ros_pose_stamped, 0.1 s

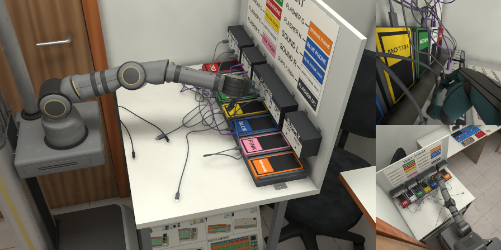R 742 -9 927, 78 5 -63, -3 100 5, 5, tips 16 26 90, 16 50 91, 5 38 53. Base. Camera 254 -1091 1760, 16 74 -65, 97 -22 -1
pose: {position: {x: 0.7425, y: -0.0089, z: 0.9267}, orientation: {x: -0.005, y: 0.902, z: 0.027, w: 0.431}}
gripper: {position: 0.0052}
thumb: {thumb_x: 0.0158, thumb_y: 0.0262, thumb_z: 0.0901}
index: {index_x: 0.0156, index_y: 0.0503, index_z: 0.0914}
middle: {middle_x: 0.0052, middle_y: 0.0377, middle_z: 0.0529}
base: {forward: 0.0000, left: 0.0000, turn_left: 0.000}

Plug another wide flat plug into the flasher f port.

pose: {position: {x: 0.7474, y: -0.0086, z: 0.9264}, orientation: {x: -0.006, y: 0.895, z: 0.027, w: 0.446}}
gripper: {position: 0.0000}
thumb: {thumb_x: 0.0174, thumb_y: 0.0481, thumb_z: 0.0780}
index: {index_x: 0.0197, index_y: 0.0301, index_z: 0.0769}
middle: {middle_x: 0.0052, middle_y: 0.0376, middle_z: 0.0530}
base: {forward: 0.0000, left: -0.0002, turn_left: 0.000}
